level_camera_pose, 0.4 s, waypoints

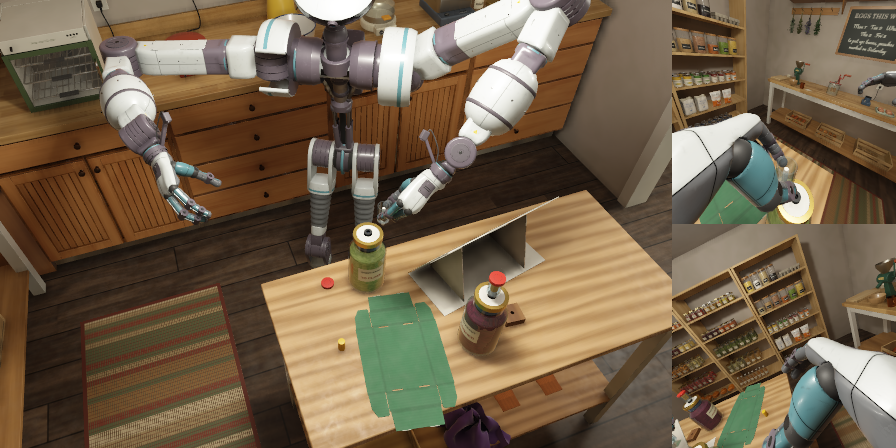R -353 992 990, 82 57 -8, -10 1 -99, 102, tips 21 -3 153, 33 119 155, 9 120 154. L 116 1072 1015, -59 77 24, 37 -1 93, 14, tips 23 -35 153, 24 -83 154, 9 -56 79. Base. Camera 1417, -1 74 67, 100 2 0
R412748497582557492490501401102t500500500i500500500m500500500 L529768504441577524537499593014t500500500i500500500m500500500 B500500500

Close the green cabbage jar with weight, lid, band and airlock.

R412748498582557492490501401103t500499500i501501500m500501500 L520776507442577525538499593000t503477493i503522493m500501500
